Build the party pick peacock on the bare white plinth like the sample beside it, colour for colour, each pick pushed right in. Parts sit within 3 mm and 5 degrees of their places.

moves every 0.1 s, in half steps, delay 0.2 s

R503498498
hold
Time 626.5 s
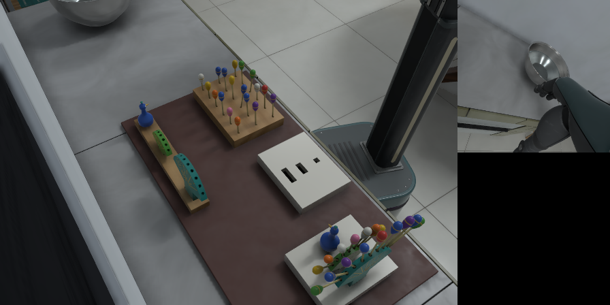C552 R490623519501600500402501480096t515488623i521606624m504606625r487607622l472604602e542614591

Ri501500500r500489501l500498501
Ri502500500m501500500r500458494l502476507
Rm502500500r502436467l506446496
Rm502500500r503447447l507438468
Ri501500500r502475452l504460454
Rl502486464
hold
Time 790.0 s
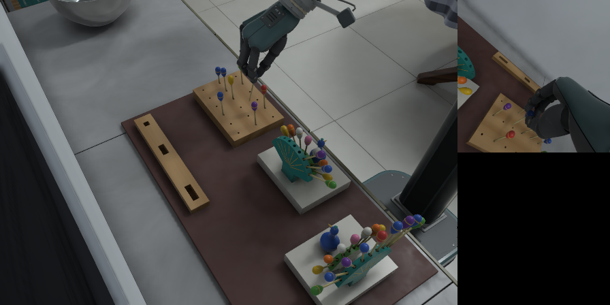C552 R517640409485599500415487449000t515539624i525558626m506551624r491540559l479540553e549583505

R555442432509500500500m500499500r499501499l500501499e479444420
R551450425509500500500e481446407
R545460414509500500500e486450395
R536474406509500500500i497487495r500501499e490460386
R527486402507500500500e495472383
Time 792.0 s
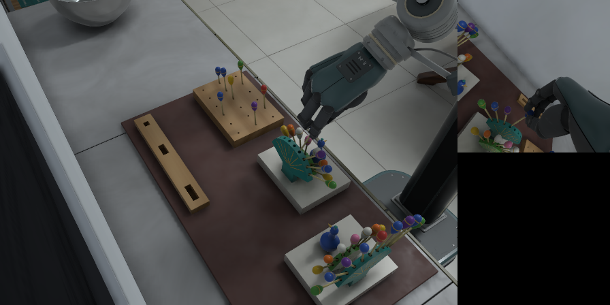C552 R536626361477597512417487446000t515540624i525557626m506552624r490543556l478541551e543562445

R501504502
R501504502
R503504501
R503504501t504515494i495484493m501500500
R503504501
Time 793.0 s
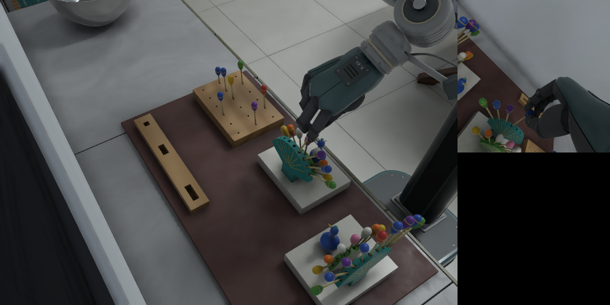C552 R535628361477597512417487446000t515540623i525558626m506552624r490543556l478541551e543563445

R501510502
hold
hold
R501508502
hold
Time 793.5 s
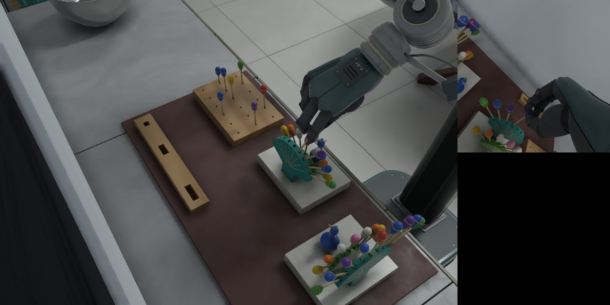C552 R535629362477597512417486446000t515540623i526558626m506552624r490543556l478541551e542563445

hold
hold
R504506502500500500500
R505506504498500501500t504514495
R505506504
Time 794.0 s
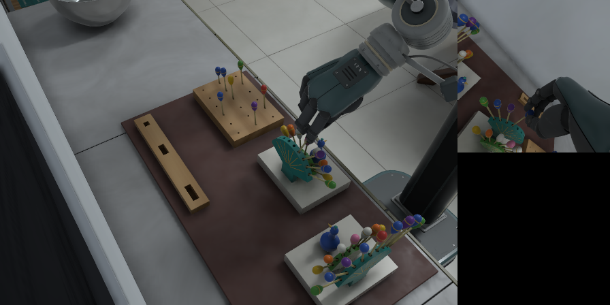C552 R535629362477597512417487446000t515540623i526558626m506552624r490543556l478541551e542564445

R504508502
hold
R503508501
R503508501
hold
R503508501
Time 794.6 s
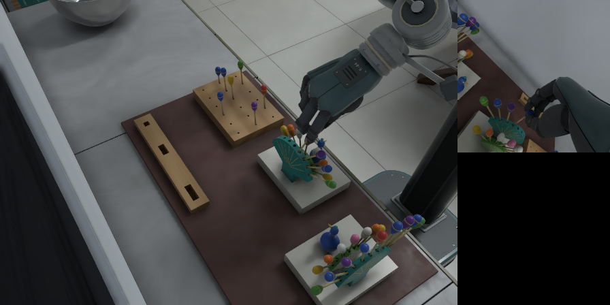C552 R535630362476597511417485447000t515540623i526558626m506552624r490543556l478541551e542564446

R503508501
R503508501
R503508501
R503508501
R503508501
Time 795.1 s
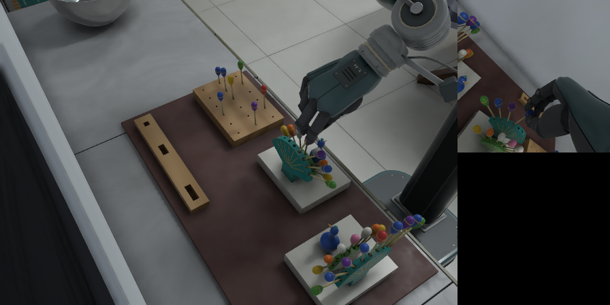C552 R535630362476597511417485447000t515540623i526558626m506552624r490543556l478541551e542564446

R503508501t505514495
R504508502
R504508502
R501508502
R501508502
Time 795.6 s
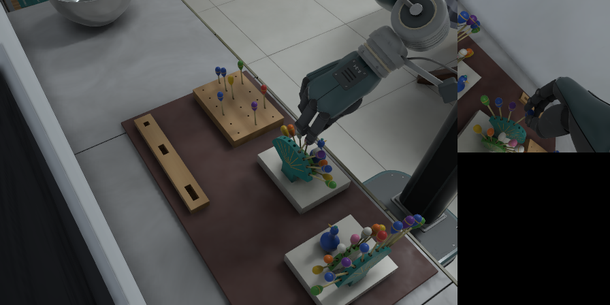C552 R535631362476597511417485446000t516540624i526558626m506552624r490543556l478541551e542565446

R503508501
R503508501
R503508501
hold
R503508501
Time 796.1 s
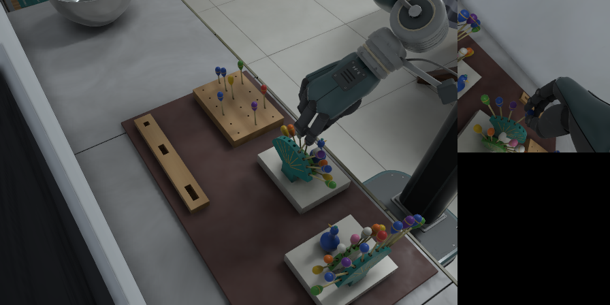C552 R535631362476597511417485446000t516540624i526558626m506552624r490543556l478541551e542565446

hold
hold
R503504501t504511496i496488495
R503502501t501504499i499496499
Rt500499500i500501500m500501500
Ri500501500m500502500
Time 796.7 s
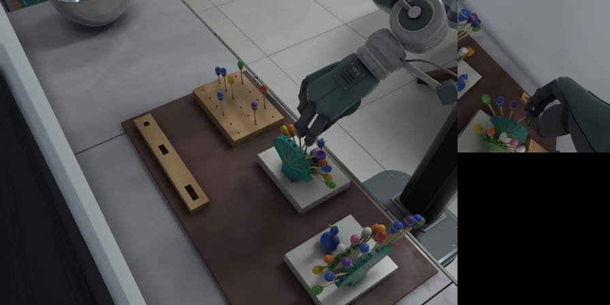C552 R535632362476597511417486446000t516540624i525558626m506552624r490543556l478541551e541565446

Rt500498500i500501500m500503500
R502500499t500498500i500501500
R504496495t500494500i499504499m500508501r500499501l500499501
R505490493t500493501m500509501r500499502l500499504
R507480492i498502499r500498506l500499503e507486496
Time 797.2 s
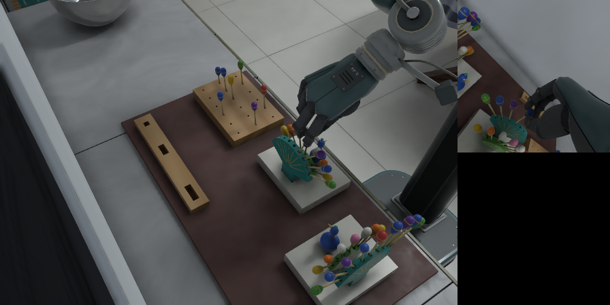C552 R535632363477597511417486447006t516537624i526561627m506555624r490543556l478541551e541565446

R508470498t500498500i499499499m500503500r500499504l501499506
R498472529499500498500i499498500
R482480561497500495500r500498503l501499504
R469492587495500491500r500498503l500500502e492512606
R465504596493500488500r500499503e497520619
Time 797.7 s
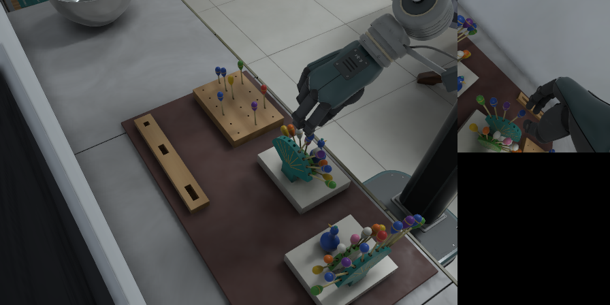C552 R535627365478597511417487446016t516532624i524563625m506563625r490541561l479540558e542562448

R466510598493500488500r500500502l500500501e504530624
R465512596496502489500e512536618
R466516593497502490500r500501501e519542618
R466522593497500490500r500501501e527548611
R466530593496500489500e535548606
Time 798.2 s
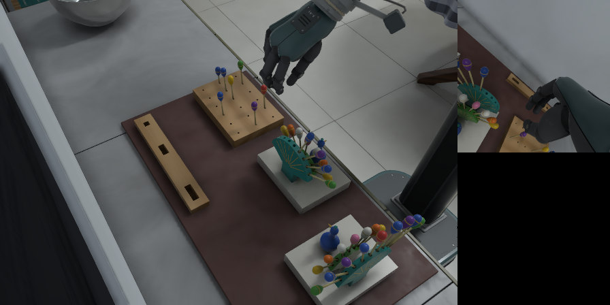C552 R525628391488599505415492448016t516532624i524562626m506563625r490539565l479539560e542568480

R468532592494502490500e542548598
R468536590494502490500
R468540590496500489500
R466544589495500487500
R468542585493500488500
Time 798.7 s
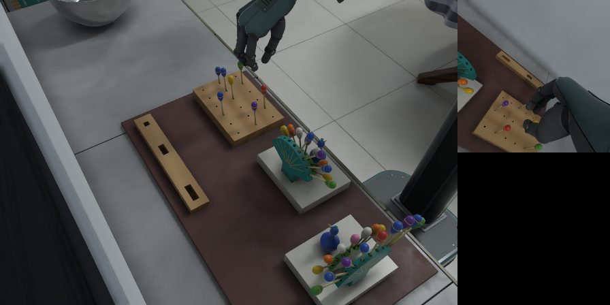C552 R516637415499600499414498448016t516532624i524562626m506563625r490540566l479539560e551581507

R477540568496502493500
R486532547
R492518523
R499506505
hold
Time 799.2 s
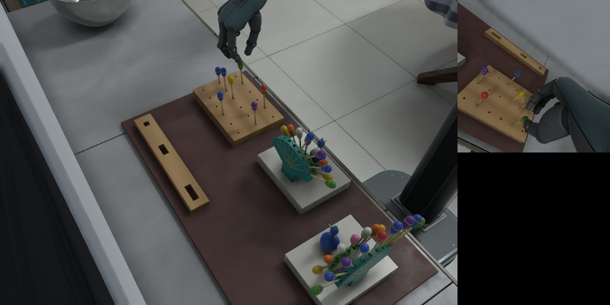C552 R509648433506600496414503449016t516532624i524562626m506563625r490540566l479539560e562592522

hold
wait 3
R502496496
hold
hold
hold
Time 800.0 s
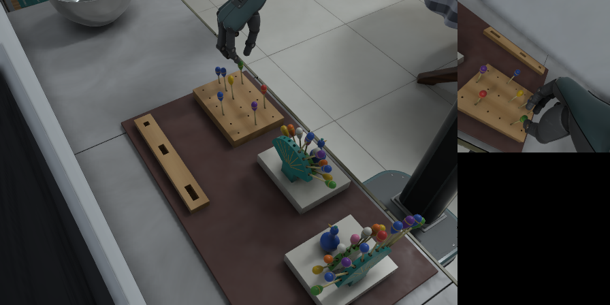C552 R508648433506600496414503449016t516532624i524562626m506563625r490540566l479539560e562592522

R504508502498498497500
R503518505495498496500
R505522504
R507522500t499501501i500496500m500498501
R505518497t499503501i500494500m500496501
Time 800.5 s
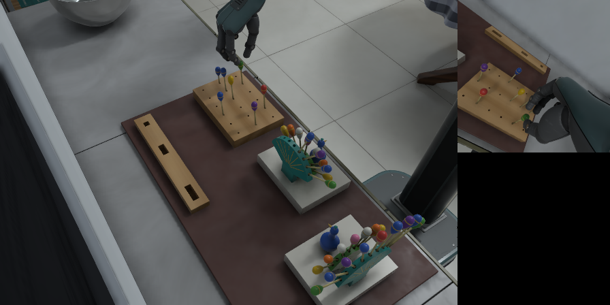C552 R508650434508600494415503448016t516532624i524562626m506563625r490540566l479539560e563593523

R503512498t500504500m500495500
R503506498t500506500i500494500m500494500
Rt500506500i500494500m500494500
Rt500501500i500496500m500499500
Rt501508497i499496498m500497498l500500499
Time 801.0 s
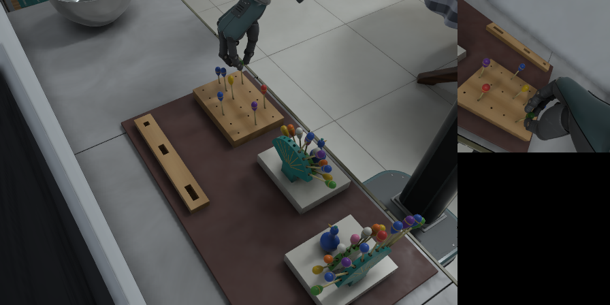C552 R509654434508600494415503448006t515535625i524556626m506558626r490540566l479539560e563593523

Rt501515494i498495497m499495496r500500497l500500497
R502498499t502516494i498495497m499494496l501500497
R503490501t501511496m499495497
R503480501r500500497l501501498
R500472500m500494497l501500498
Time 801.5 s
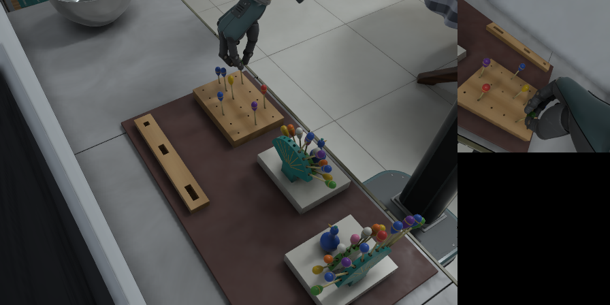C552 R509654434508600494415503448003t515538624i524554625m506557625r491540563l479539557e563593522

R499466498r500500497l500500498
R499460487497504495500r500500497l500500498
R500458477492508491500
R502466476486510487500m500494498r499501497l500501498e492486491
R501478481482512485500
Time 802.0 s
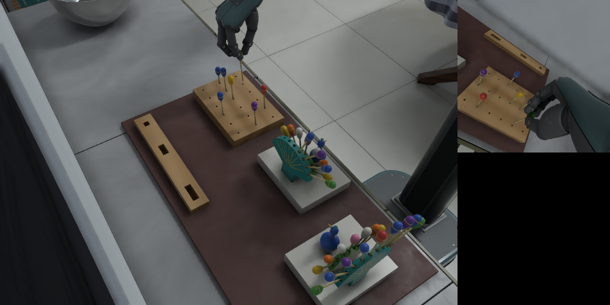C552 R508645432510599492414505450003t515538624i524554625m506557625r491540559l479540554e563592522

R502482483482514485500
R503484482482514485500r500501499l500501499
R504482475480514481500
R503480466476516479500
R503480461475518477500m500494497r500501499l500501499
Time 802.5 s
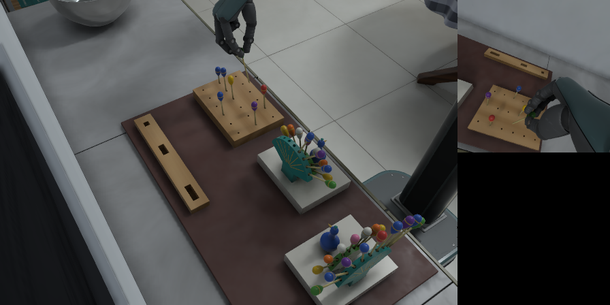C552 R508640426522594475409510459003t515538624i524554625m506557625r490541557l478541552e561590521

R505484460475520477500
R504490459475518477500
R505494460477516481500
R505498465481514483500
R505500472485512486500
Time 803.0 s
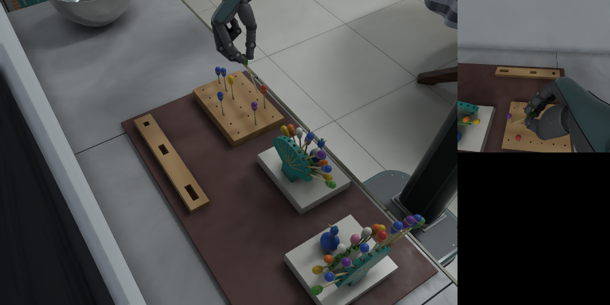C552 R509635415535580450407523471003t515538624i524554625m506557625r490542556l478542551e558589517

R505504476487510489500
R506504478487510489500e496494493
R510508473487510489500e491496489
R510508469487510489500
R512514468489508488500
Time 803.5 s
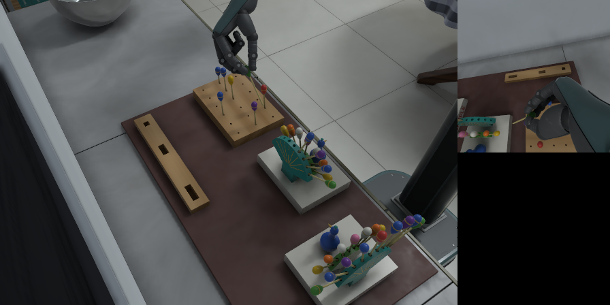C552 R510635407538567436408531478003t515538624i524554625m506557625r490542556l478542551e556589515

R513516467489508488500
R519520461490508490500
R524524457492506493500
R518518471
hold
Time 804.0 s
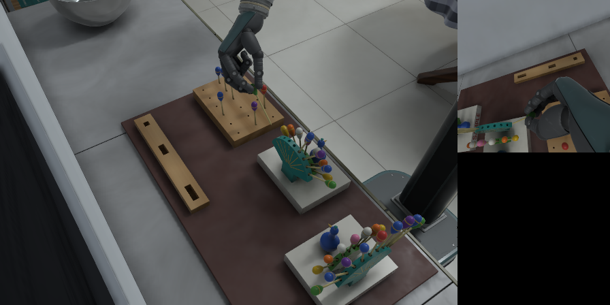C552 R513640398539556427410539481003t515538624i524554625m506557625r490542556l478542551e553589511

R504498500
hold
hold
R503502494501500502500
R504504491504500502500
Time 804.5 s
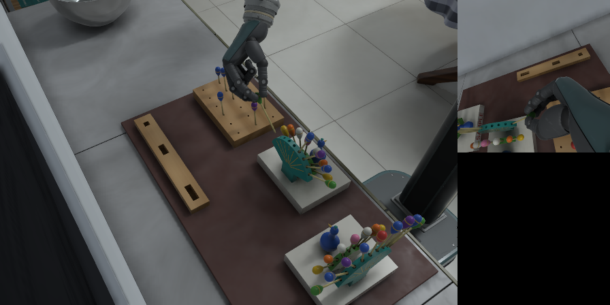C552 R515641395539555426410539481003t515538624i524554625m506557625r490542556l478542551e551589509

R505502493
R506500494
R507502496
R507502496
R507498492501500502500
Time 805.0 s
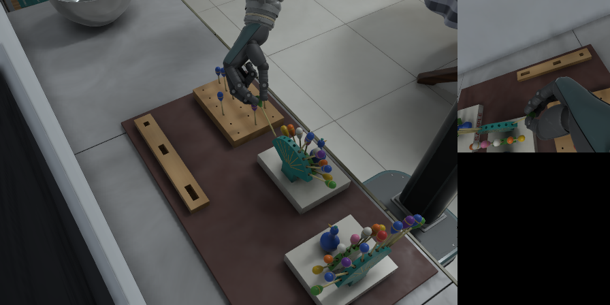C552 R515642394539556427410539482003t515538624i524554625m506557625r490542556l478542551e550589508

R507496489504500502500e495488491
R509494488504502502500
R510492490504502502500
R510494490504500502500
R510496490504500502500m500493497r500501500
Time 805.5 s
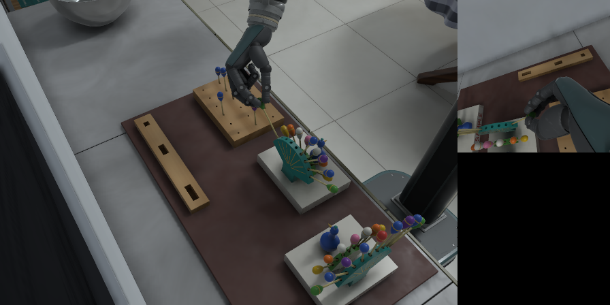C552 R516641392537558428409538484003t515538624i524554625m506557625r490542556l478542551e549587506

R510498490504500502500t501512496i498494498
R510498490t501514495i498493497m500492496
R508500491m500491496
hold
R506502494
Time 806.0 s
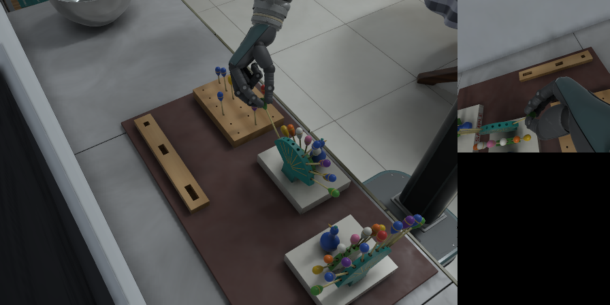C552 R517640390536561429408537485002t515538624i523553625m506557625r490543556l478542551e548586505

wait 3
R507502496
hold
R509504495
hold
R507504496500500500500
hold
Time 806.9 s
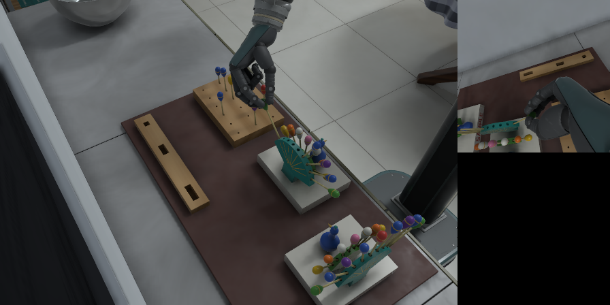C552 R517640390536561429408536484002t515538624i524553625m506557625r490543556l478542551e548586504

hold
R507504496
hold
R506502494
R506502494
hold
R507504496
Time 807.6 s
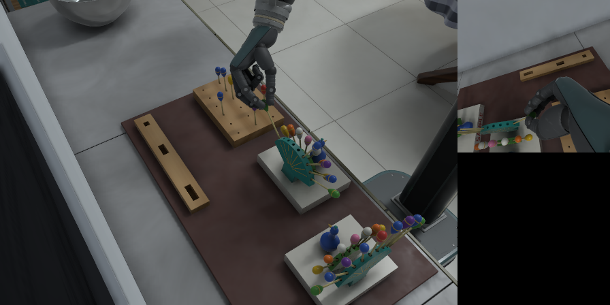C552 R518641389536561429408536485002t515538624i524553625m506557625r490543556l478542551e548586504

hold
R507502496
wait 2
R506500494501500502500
R508498493504500502500
R508498493
R508500493
hold
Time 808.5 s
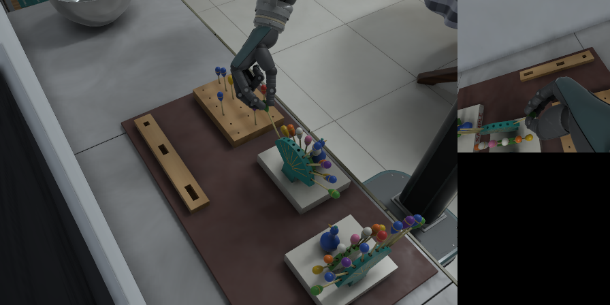C552 R518641389535562430408536485002t515538624i524553625m506557625r490543556l478542551e548585503

hold
R506504494
hold
hold
hold
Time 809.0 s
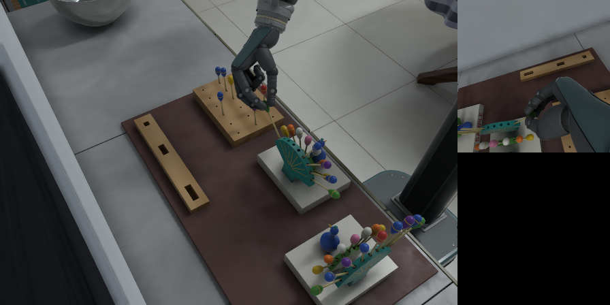C552 R518640389535562430408536485002t515538624i524553625m506557625r490543556l478542551e547585503

R507504496
hold
hold
R506502494
hold
R506504494
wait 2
R508502493
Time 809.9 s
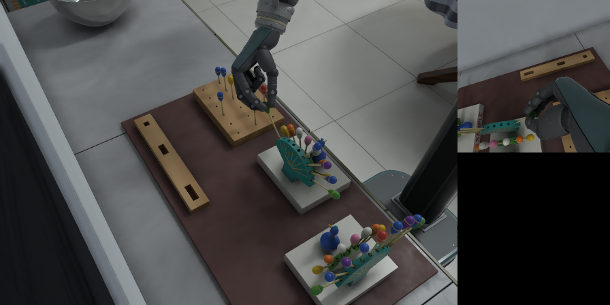C552 R518641388535563430408536485002t515538624i524553625m506557625r490543556l478542551e547585503

hold
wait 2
R507504496
hold
hold
R506502494i499495498
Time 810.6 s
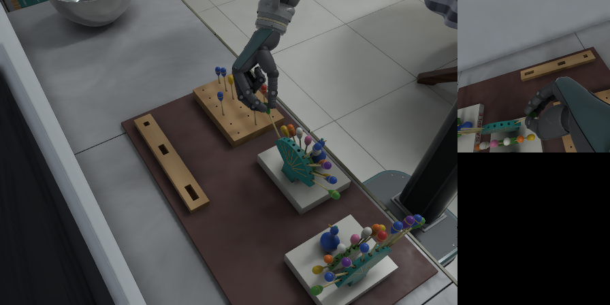C552 R519641388535563430408536485002t515538624i524553625m506557625r490543556l478542551e547585502

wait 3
R506504494
hold
hold
R507502496
hold
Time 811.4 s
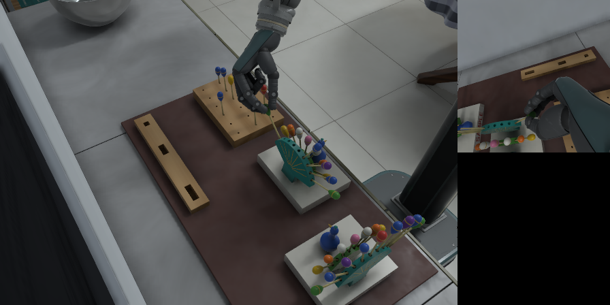C552 R519642388535562430408536485002t515538624i524553625m506557625r490543556l478542551e547585502

hold
R506502494
hold
hold
R507504496
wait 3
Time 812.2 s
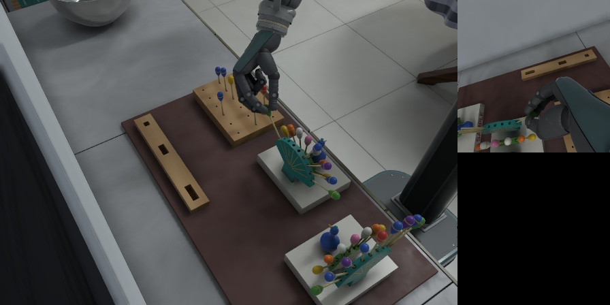C552 R519642387535563430408536485002t515538624i524553625m506557625r490543556l478542551e547585502

R506502494
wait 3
R507502496t501511497i499496499m500493497
R506502499t500504499i499499500m500497499
R504500500t500499500i500501500m500501500
R504500500t500499500m500501500
Rt500498500i500502500m500502500
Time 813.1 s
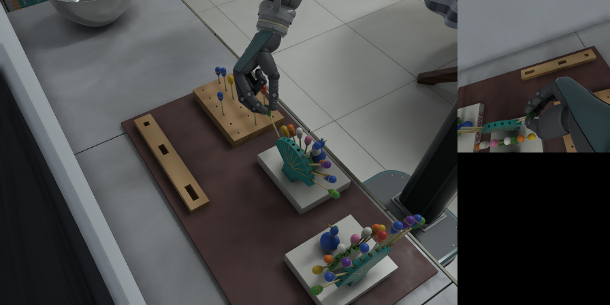C552 R519642388535563430408536485003t515538624i524554625m506558625r490543556l478542551e547585502

Rt500498500i500502500m500502500
R502498499t500494500i500507500m500505500r500499501l500499501
R499498503i500508500m500506500r500499502l501498504
R498496508i499508500m500504500r500498506l500499503
R494488517i499503500m500501500r500499504l501498505
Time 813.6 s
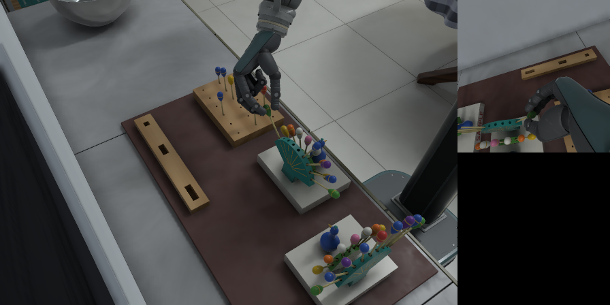C552 R519642387536562430408536485013t515533624i524559625m506562625r490542556l478542551e547586502

R490480522m500499500r500497504l500500503
R484482525503498501500i500499500r500498503l500500503
R482492524505496504500t500501500i500498500m500498500r500500505l500499504
R479498524510492510500t501504500i500499500r500501503l501499503e505492504
R480502521518486515500t500501500i500499500r500501502
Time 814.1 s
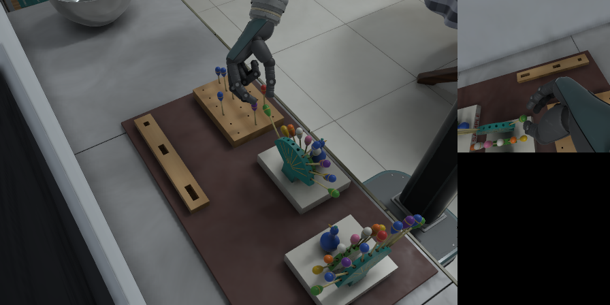C552 R515639393536563431408535485019t515530624i523564625m506564625r490539563l478540557e549586506

R485500513522484518500t501504499i500498499m500498499
R489502509519486517500t500499500i500499500m500499500
R491502508518486515500
R491502508518486515500
R492502507515488514500
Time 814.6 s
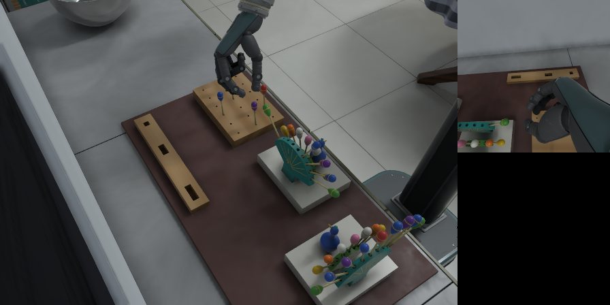C552 R510640398533577446406525478014t515533624i523562625m506562625r490540566l479539560e549583505

R492502507514490513500
R491502508514490513500
R491502508513490511500
R492502507513490511500
R492502507514488513500
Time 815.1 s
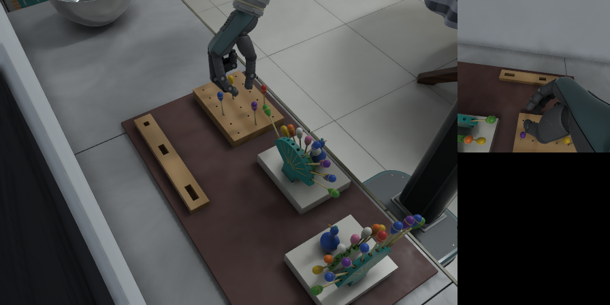C552 R507641401528588461406517470015t515532624i523562625m506562625r490540566l479539560e548582502

R492504507514488513500
R492504507511490512500
R492502507515488514500
R492502507518486515500e496488489
R492504507519486517500e496484484
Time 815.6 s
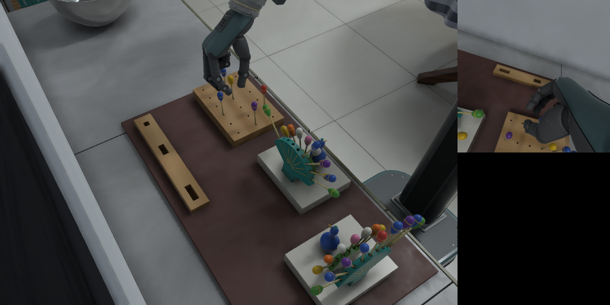C552 R503643403521594475408511462015t515532624i523562625m506562625r490540566l479539560e547581500

R492506507519486517500e496492489
R488508511518486515500e496500493
R483512514514488513500e497500495
R485516513508492507500
R492514509
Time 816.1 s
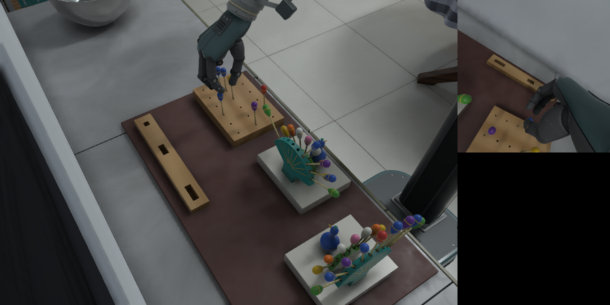C552 R499645407509599493413505451015t515532624i523562625m506562625r490540566l479539560e546578497

R499508505501500502500
R501502502
hold
hold
R503508501497500499500
